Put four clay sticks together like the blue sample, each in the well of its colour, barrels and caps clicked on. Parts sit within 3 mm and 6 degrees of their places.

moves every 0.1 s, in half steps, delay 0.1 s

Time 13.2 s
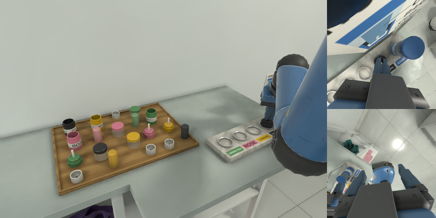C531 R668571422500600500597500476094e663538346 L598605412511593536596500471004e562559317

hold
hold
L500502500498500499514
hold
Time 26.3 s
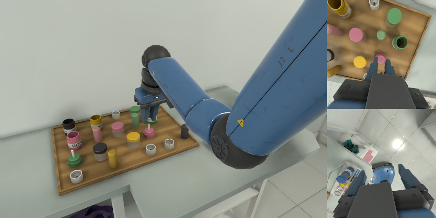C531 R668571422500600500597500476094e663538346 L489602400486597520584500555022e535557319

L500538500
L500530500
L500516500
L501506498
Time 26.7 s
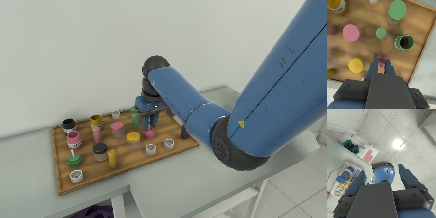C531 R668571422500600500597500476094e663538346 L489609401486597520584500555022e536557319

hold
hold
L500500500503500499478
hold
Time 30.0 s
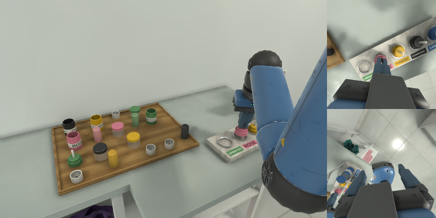C531 R668571422500600500597500476094e663538346 L569602395503597525599500489004e553562304

hold
hold
L501506498501502498500
L501512498
L500514500
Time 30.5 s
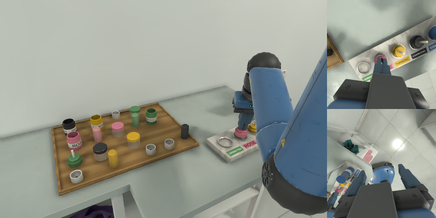C531 R668571422500600500597500476094e663538346 L569604395504597525599499488004e553562303

L500512500
L498510499
L500506500
L500504500
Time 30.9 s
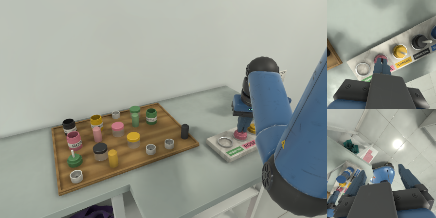C531 R668571422500600500597500476094e663538346 L568606395504597525599499488004e553563303

hold
hold
L501502498500500500514
hold
hold
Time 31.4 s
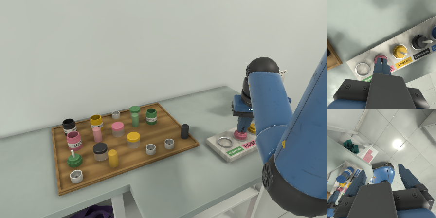C531 R668571422500600500597500476094e663538346 L569606395503597525599500488004e553563302

hold
hold
hold
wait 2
L498488499
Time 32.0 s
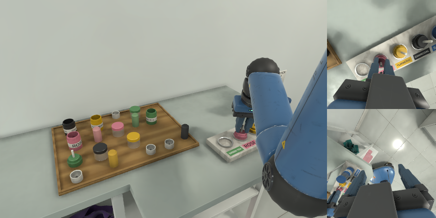C531 R668571422500600500597500476094e663538346 L569607395504597525599499488018e553563302

L498476499
L497464501500498500500
L492460498
L477470496500496500500
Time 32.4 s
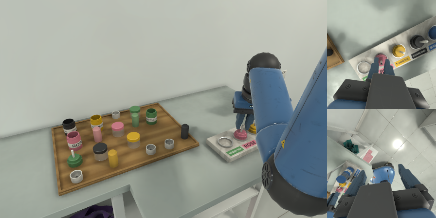C531 R668571422500600500597500476094e663538346 L568602395503597525599499489018e553562303

L463486492500490500500
L439496485500486500500
L418498482500482500504
L404500478500478500500
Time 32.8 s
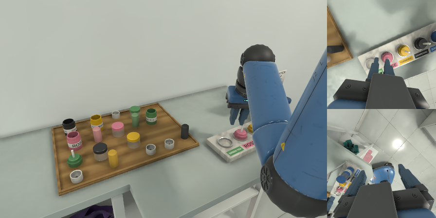C531 R668571422500600500597500476094e663538346 L560598393502597525600499495018e552563301

L396500476499476502500
L391498475499476502500
L391498475499474502500
L391498475499474502500
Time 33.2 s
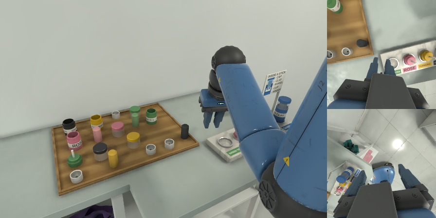C531 R668571422500600500597500476094e663538346 L537598388498597525599499513022e550563298

L391498475501476503500
L391498475502476501500
L391498475500474500500
L391498475499474502500
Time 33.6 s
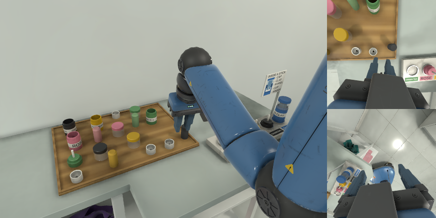C531 R668571422500600500597500476094e663538346 L511597382493597524594499533022e547563299

L391500475499474502500
L390498477499474502500
L391498475499476502500
L390498474499476502500
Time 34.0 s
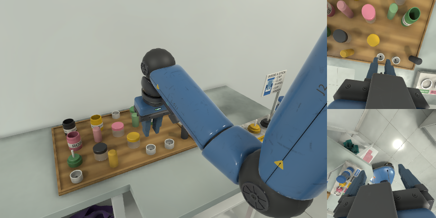C531 R668571422500600500597500476094e663538346 L490597378488597522587499549022e542562302

L390498474500474500500
L391498475500474500500
L391498475499476502500
L396498476499476502500
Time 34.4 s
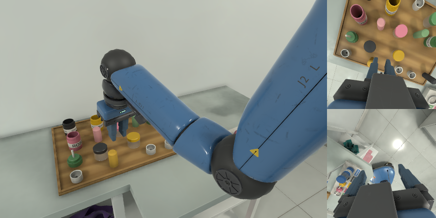C531 R668571422500600500597500476094e663538346 L466597372485597519576499565022e532560308

L402498477499476502500
L416500481499480502500
L430502484500484500500
L452508488502490501500
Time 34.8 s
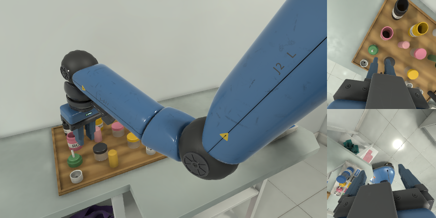C531 R668571422500600500597500476094e663538346 L445597367482597516564500577022e520555312

L470514492501494503500
L486512496499496502500
L496508500
hold
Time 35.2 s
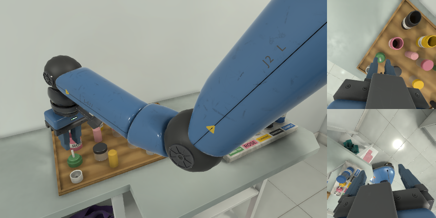C531 R668571422500600500597500476094e663538346 L437600366480597515560500580022e515553314

hold
hold
L498510499
L496524500
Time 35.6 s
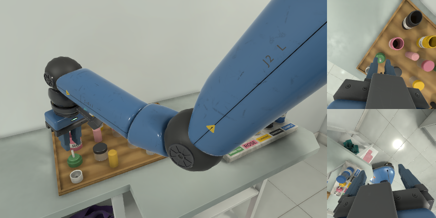C531 R668571422500600500597500476094e663538346 L437600366480597515560500580022e515553314

L497534501
L499538502
L500530500
L500516500
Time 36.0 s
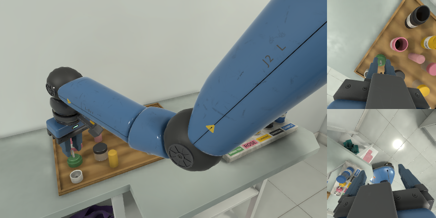C531 R668571422500600500597500476094e663538346 L436607366480597515560500580022e515553314

L501506498
hold
L500500500500500500478
L500500500
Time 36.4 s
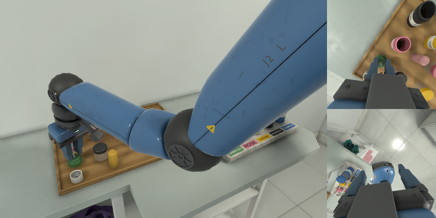C531 R668571422500600500597500476094e663538346 L436610366480597515560500580022e515553314

hold
hold
hold
hold
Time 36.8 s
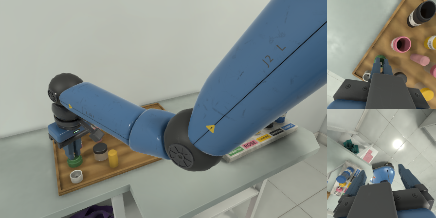C531 R668571422500600500597500476094e663538346 L436610366480597515560500580005e515553314

hold
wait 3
L500488500
L500474500
L509456501500502500500
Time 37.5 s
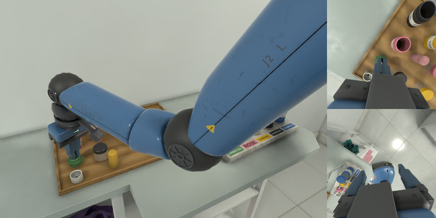C531 R668571422500600500597500476094e663538346 L436608366480597515560500580004e515553314

L521442503500506500500
L548438510500512500500
L574444513500518500500
L592462517500524500500
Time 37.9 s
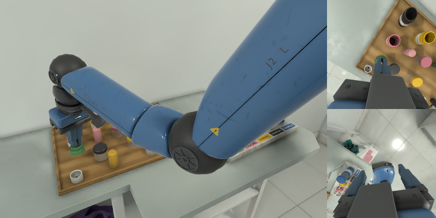C531 R668571422500600500597500476094e663538346 L441597367480597516563500577004e518554313

L604480520501526498500
L611496521499528497500
L613504520499530497500
L613506520500530500500
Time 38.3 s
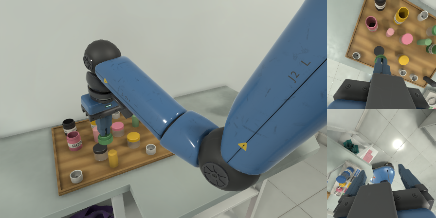C531 R668571422500600500597500476094e663538346 L466592371484597519579500562004e533560307

L615506521500530500500
L613506520501530498500
L613506520501530498500
L613506520501530498500
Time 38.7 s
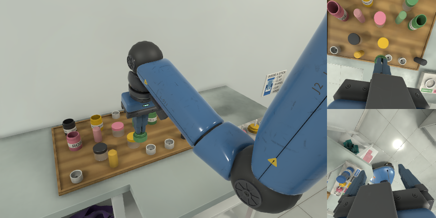C531 R668571422500600500597500476094e663538346 L491593376489597523590500543004e544562301

L613506520501530498500
L612506522498528499500
L612506522498528499500
L613506520501530498500
